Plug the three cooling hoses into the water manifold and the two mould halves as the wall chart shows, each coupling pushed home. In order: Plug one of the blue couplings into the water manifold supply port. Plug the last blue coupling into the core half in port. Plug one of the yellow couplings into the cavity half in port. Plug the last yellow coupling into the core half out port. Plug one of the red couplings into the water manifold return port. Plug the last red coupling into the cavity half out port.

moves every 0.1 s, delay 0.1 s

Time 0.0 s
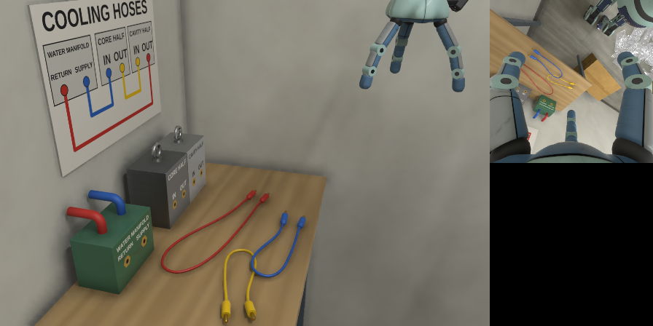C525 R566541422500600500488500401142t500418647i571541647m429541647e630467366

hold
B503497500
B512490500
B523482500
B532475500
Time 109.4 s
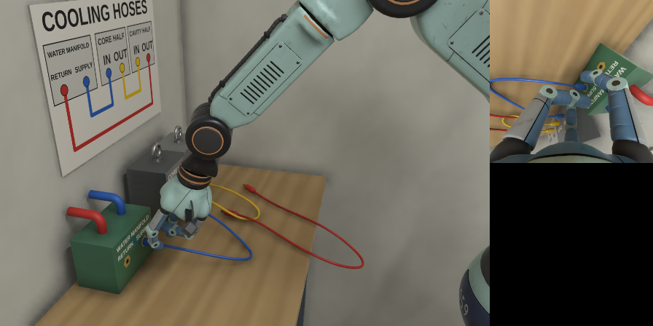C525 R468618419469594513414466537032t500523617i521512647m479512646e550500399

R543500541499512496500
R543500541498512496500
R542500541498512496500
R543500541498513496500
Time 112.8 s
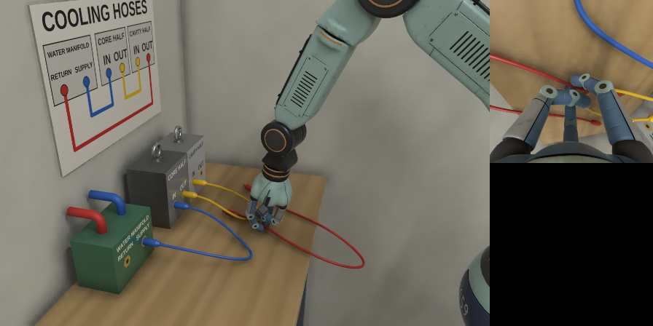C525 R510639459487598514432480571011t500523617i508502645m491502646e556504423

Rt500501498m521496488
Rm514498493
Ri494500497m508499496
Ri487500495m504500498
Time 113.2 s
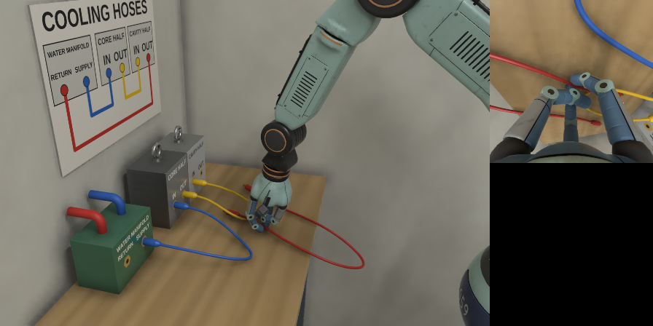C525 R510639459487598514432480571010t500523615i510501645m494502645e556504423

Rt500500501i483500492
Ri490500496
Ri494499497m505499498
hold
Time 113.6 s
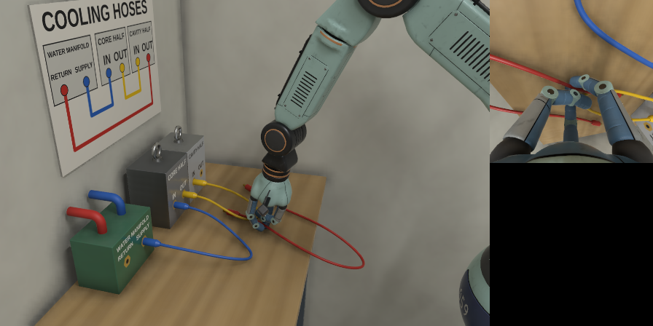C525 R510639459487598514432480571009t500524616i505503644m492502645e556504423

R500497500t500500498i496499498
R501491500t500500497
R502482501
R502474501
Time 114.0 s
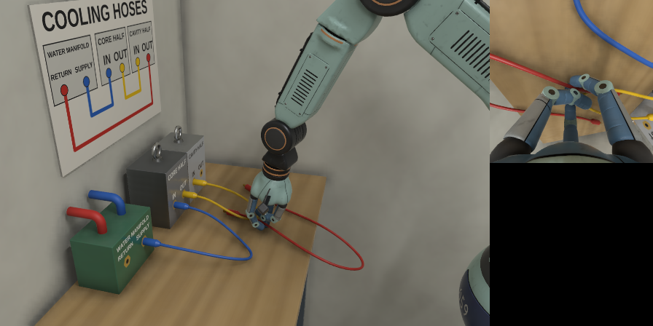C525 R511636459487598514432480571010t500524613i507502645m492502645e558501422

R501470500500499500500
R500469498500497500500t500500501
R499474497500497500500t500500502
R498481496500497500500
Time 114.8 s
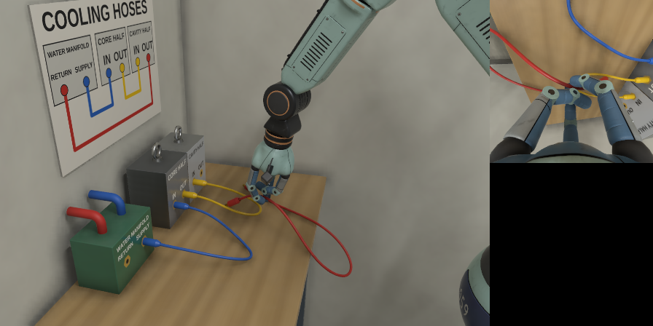C525 R510619457485598514429480567009t500523616i507502645m492502645e565492416

hold
hold
hold
R500494500t500500501
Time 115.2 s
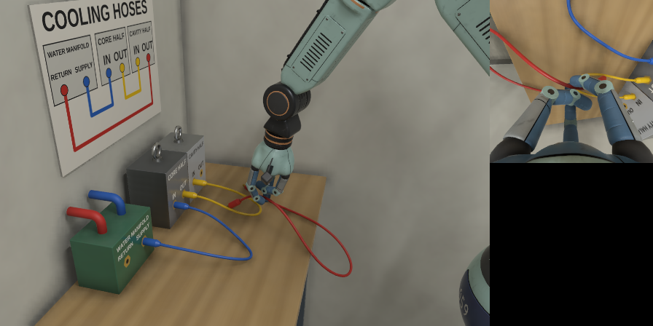C525 R510619457485598514429480567010t500523613i507502645m492502645e565492417

R501487500500499499500
R502477498500498499500t500500502
R501471494500496500500t500500502
R498476485499493500500
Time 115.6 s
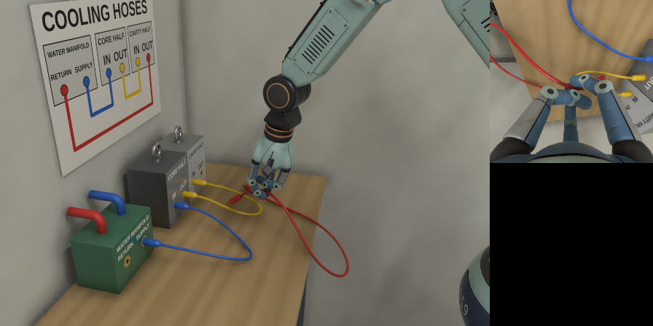C525 R511614457486598514428480566009t500523614i507502645m492502645e567489415

R495485477499490500500t500500498
R492494471500488500500
R490500468500486500500
R489502469500485500500
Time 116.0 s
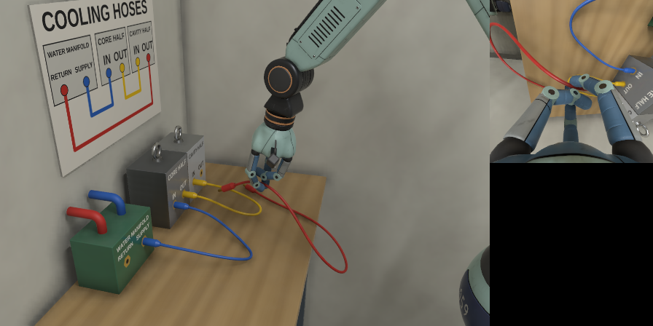C525 R508607446484598511418480554010t500523613i507502645m492502645e571484408

R490503471500486500500
R490502473499487500500t500500501
R490501475499487500500
R490502477500486500500t500500502
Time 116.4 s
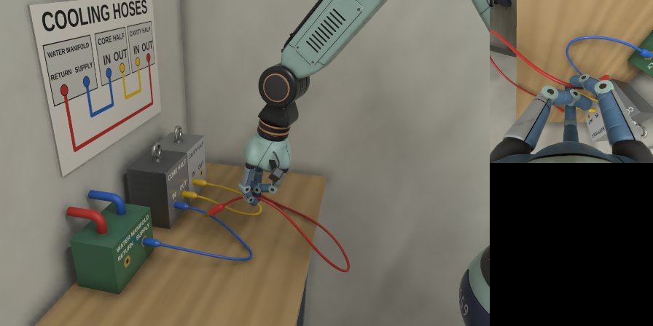C525 R504608434482598507409480535010t500523614i507502645m492502645e570484404

R490503476500486500500t500500502
R489504476499487500500
R488505476499487500500t500500498
R487509476500486500500
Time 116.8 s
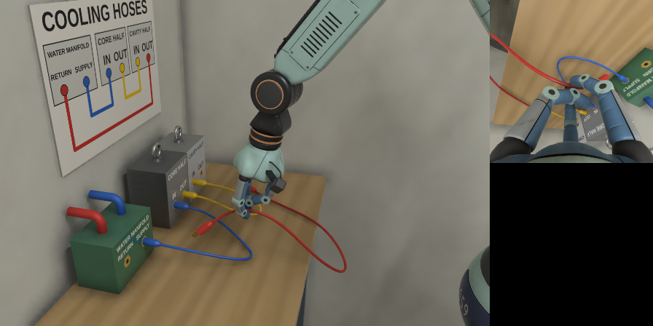C525 R500609423481598503403481516010t500523616i507502645m492502645e567485401

R487513477500486500500
R487519479499488500500
R488526482499489501500
R492534486500491501500t500500501
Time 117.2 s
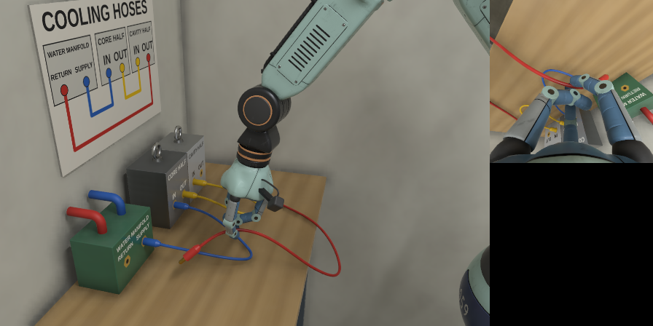C525 R495614415481598500402481499010t500523613i507502645m492502645e562489400

R496539490500493500500
R502539496500496500500t500500502
R507535501t500500502
R508525502
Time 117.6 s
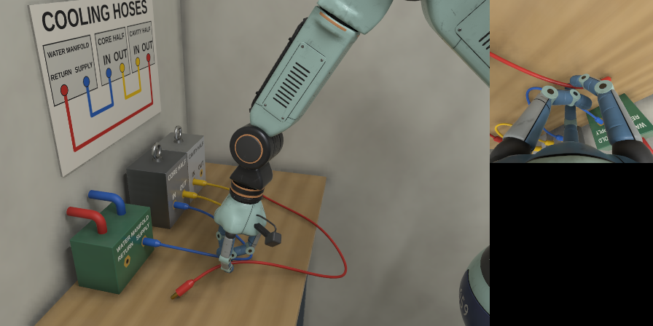C525 R493630410481598498402481489010t500523615i507502645m492502645e552498401

R506515502t500500498
R504507501
hold
R500500500
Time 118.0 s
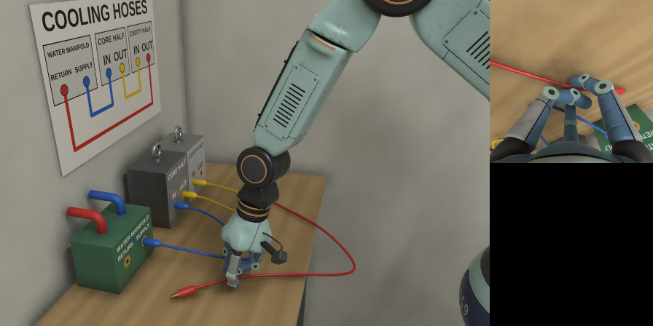C525 R495638411481598498403481489010t500523614i507502645m492502645e549502402

hold
Rt500500501i509507502m491508502
Ri510507501m491508500
Rt500500502i510507501m490508501
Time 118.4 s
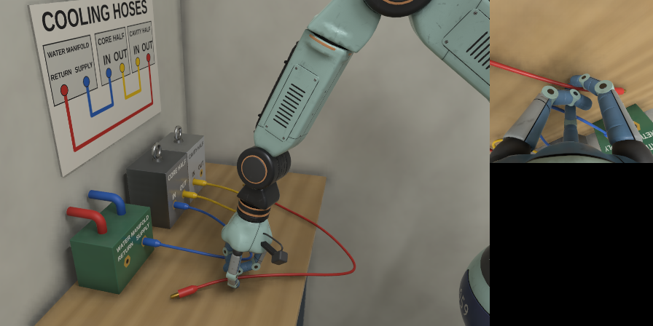C525 R495638411481598498403481489011t500523614i508503645m491503645e549502402

Ri509506501m491506501
hold
Rt500500498
hold
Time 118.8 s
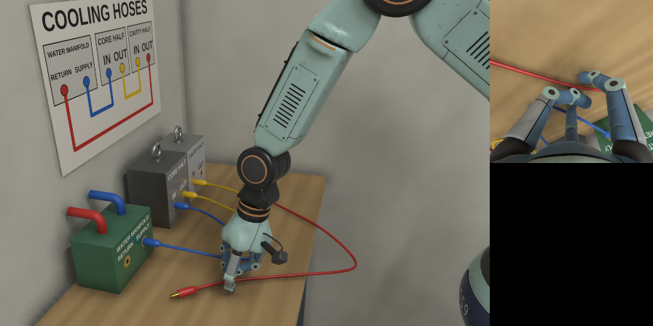C525 R495638411481598498403481489030t500523616i520511646m480512647e549502402

hold
hold
hold
R500491500t500500501
R498480500499499501500
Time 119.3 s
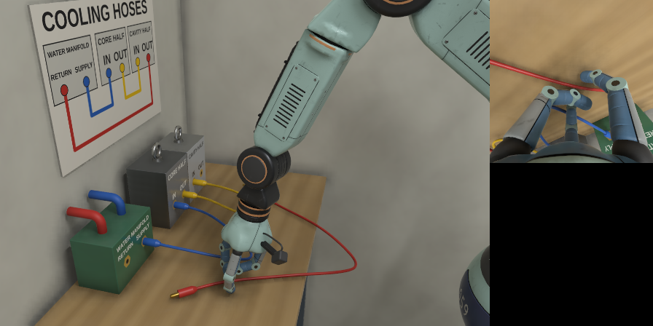C525 R495637411481598498403481489032t500523614i521512647m479512647e550501402

R492468498499496503500t500500502
R484462495499493504500
R473467492499489507500
R464478490498485510500
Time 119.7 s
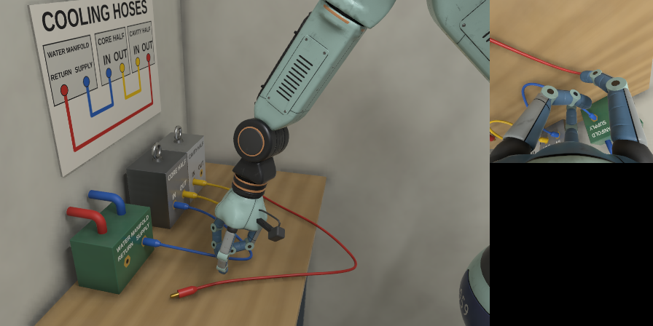C525 R488622409474597494406474479032t500523616i521512647m479513647e556494400

R463497490497484510500
R468513491496487509500
R478517494497491507500
R488514497499495504500
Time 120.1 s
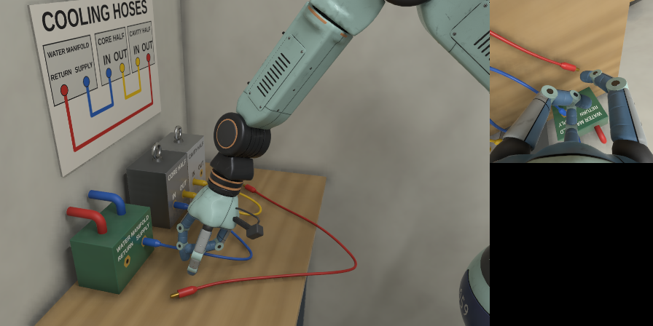C525 R476624405466593485415462464032t500523616i521512647m479513647e552498401

R496508499
R499503500
hold
hold
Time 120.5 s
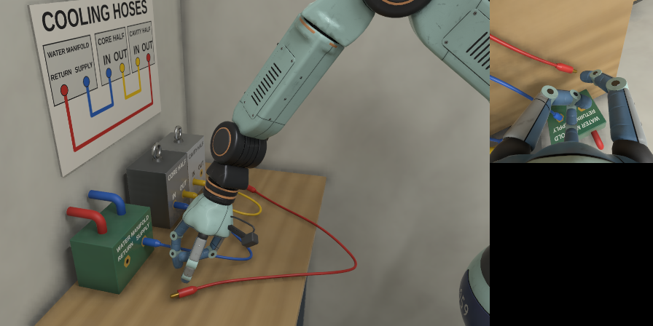C525 R474627405464592484416461462032t500523616i521512647m479513647e549502402

R501508501
R502516502
R502521502499500500500
R501522501
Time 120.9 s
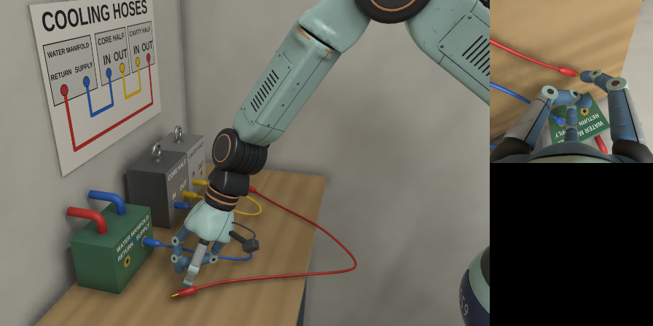C525 R474631405464592483416460462032t500523616i521512647m479513647e548504403

R501520500
R501515500
R500509500
R500504500
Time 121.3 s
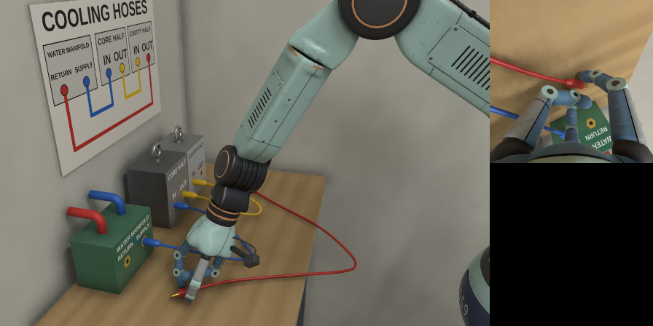C525 R475639405464592483416460462032t500523616i521512647m479513647e544509404

hold
hold
hold
Ri492495500m508495500
Ri491495501m509495501
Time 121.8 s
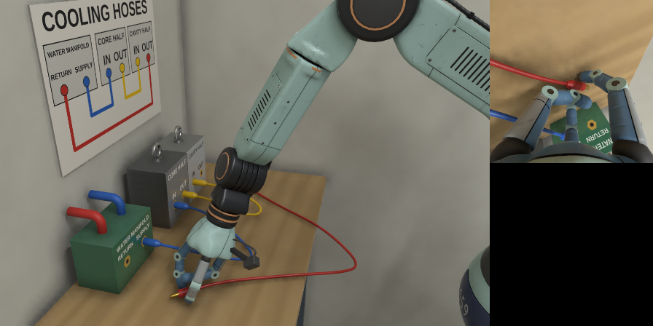C525 R475639405464592483416460462032t500523616i521512647m479512647e544510404

Ri490494500m510494500
R500501500i491494500m509494500
Ri491494499m510493499
Ri489493498m511493498
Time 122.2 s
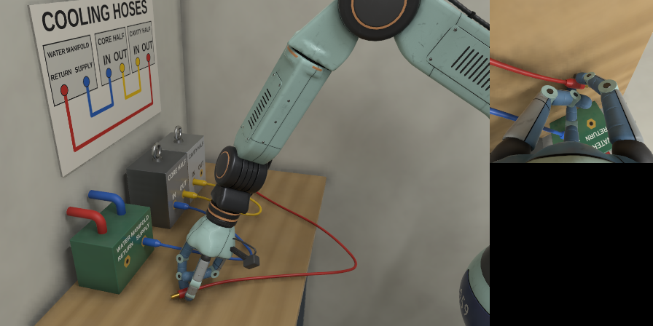C525 R474638405464592483417460462021t500523616i514508650m486508650e544509404

Ri488493496m512493496
hold
Ri488494495
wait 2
R501500500
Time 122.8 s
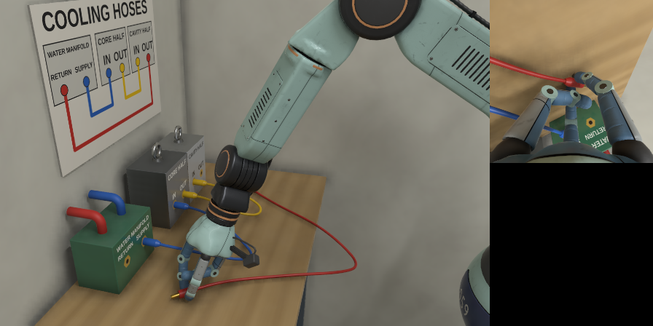C525 R474638405463591483417460462019t500524616i514506650m487506651e544509404

R500495500
R497487498501502500500i488497496m512496496
R493480496500506500500
R487479492500512500500
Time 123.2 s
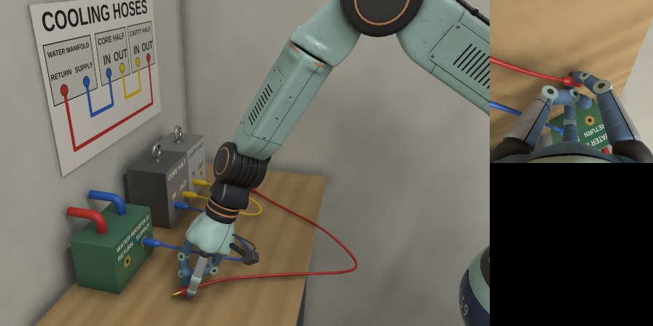C525 R473634405463592484416460464018t500523616i513503650m487503650e546506402

R480482491500517500500
R477489492500520500500
R476494496500523500500
R478498500500524500500
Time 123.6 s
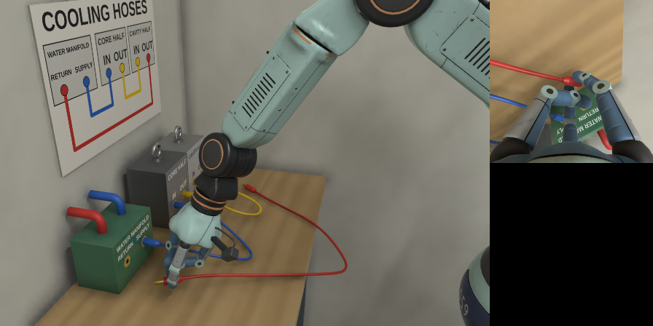C525 R465628402461592494409460487018t500523616i513503651m487503651e545505397

R480501504500524500500
R482502507501521501500
R484502508501518501500
R489502506500512501500
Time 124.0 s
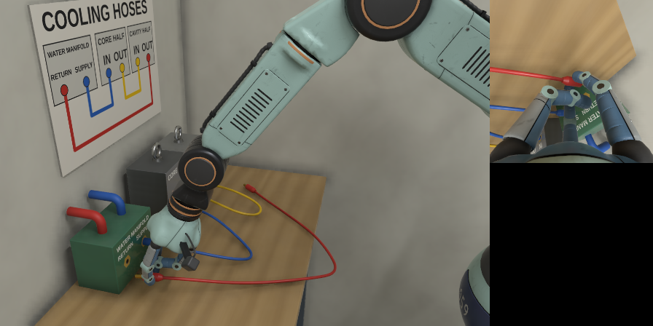C525 R457628403460592506409460513018t500523616i513503650m487503651e542509394

R494502504500507500500
R498501502
hold
hold
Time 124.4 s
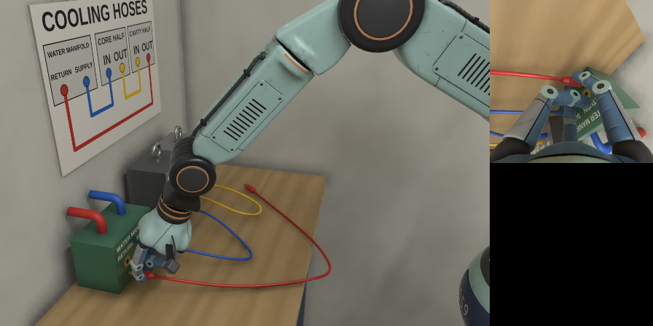C525 R454629405461592510412460524018t500523616i513503650m486503651e541512394

R500497511
R500494520
R498495516
R496499506
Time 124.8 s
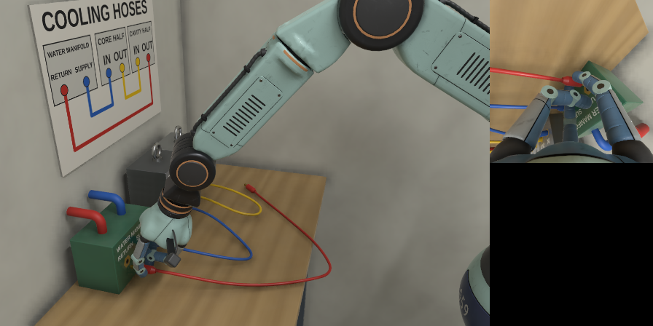C525 R454627410461591510412460524018t500524616i513503650m486503651e541511397

R494501502
R494500502
R495500502
R496500501
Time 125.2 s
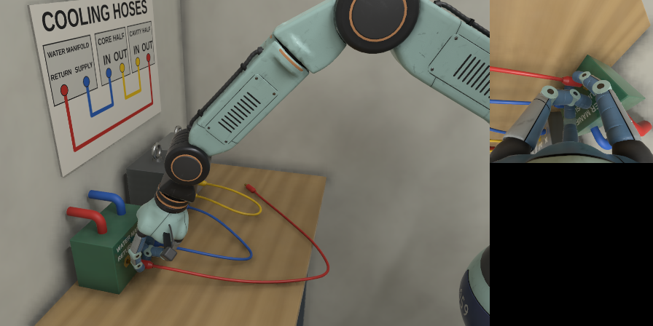C525 R452627412461592510412460524018t500523616i513503650m487503651e540513397

R496500500
R496499500
R496499500
R496499501
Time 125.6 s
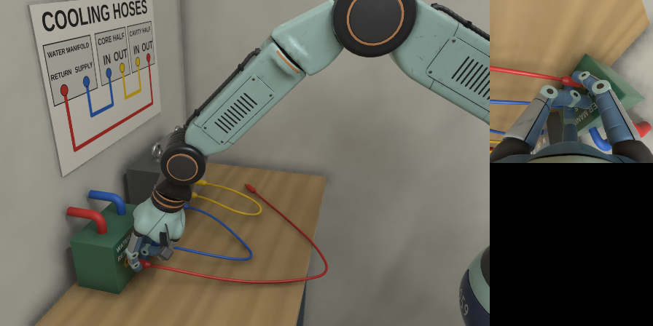C525 R450627412461592510412460524017t500524616i513502650m486502651e540514397

R495499500
R495498500
hold
R498499501
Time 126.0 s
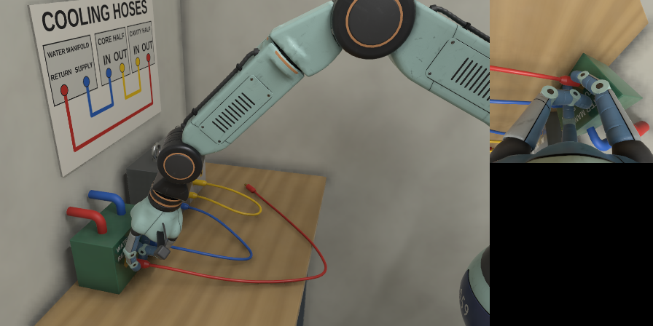C525 R449627412461592510412460524017t500523616i512500650m486500650e539514397

R498500502
hold
R499501501
R500501500
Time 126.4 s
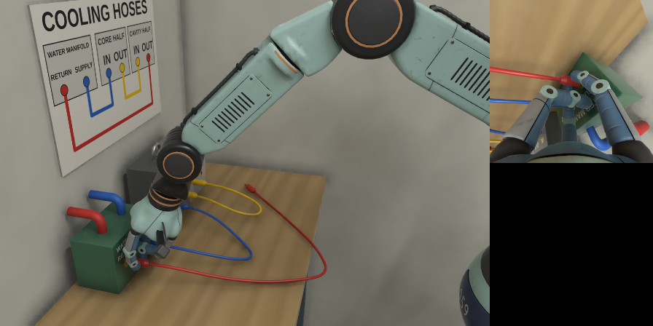C525 R449627412461592510412460524017t500523616i513500650m486500650e539514397

hold
hold
Ri508505501m493505501
Ri508506500m492506500
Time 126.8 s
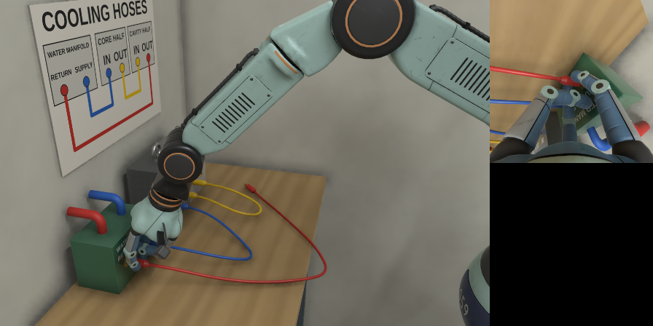C525 R449627412461592510412460524018t500523616i514500650m486501650e539514397

Ri508507500m492507500
Ri508507499m493507499
Ri503506498m497505498
Rm500504498
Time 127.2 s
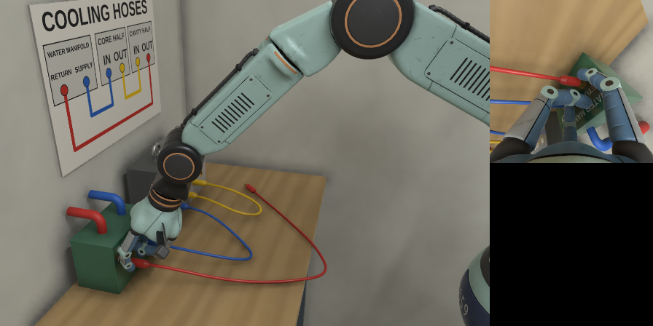C525 R449627412461592510412460524031t500523616i522509649m478509649e539514397

Ri499503499m501503498
Ri499502499
Rm500501499
Ri500501499m500501499
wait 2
